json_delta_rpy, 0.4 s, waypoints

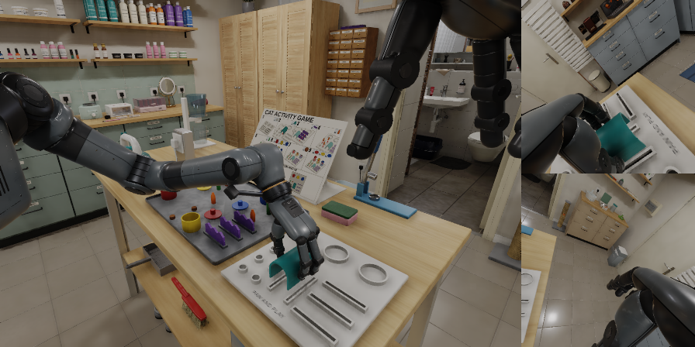R 650 -169 1263, 0 -1 -100, 100 0 0, 96, tips 17 -13 122, 29 106 123, 6 107 125, -18 107 121. L 609 95 932, 0 -1 -100, -58 81 -1, 46, tips 17 -16 124, 26 -79 125, 6 -79 125, -14 -42 56. Camera 493 -353 1319, 11 92 -38, 99 -12 -1

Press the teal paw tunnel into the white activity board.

{"right": {"position": {"x": -0.2, "y": 0.9, "z": 0.8}, "rotation": {"roll": 0.0, "pitch": -0.1, "yaw": 0.2}}, "left": {"position": {"x": -1.5, "y": 1.2, "z": -17.8}, "rotation": {"roll": 3.4, "pitch": -2.5, "yaw": -1.0}, "grip": 0.32, "thumb": {"thumb_x": 3.0, "thumb_y": -32.0, "thumb_z": -8.0}, "index": {"index_x": -1.0, "index_y": 14.5, "index_z": -1.8}, "middle": {"middle_x": 0.0, "middle_y": 15.8, "middle_z": -4.9}, "ring": {"ring_x": 0.2, "ring_y": 1.1, "ring_z": 0.8}}}
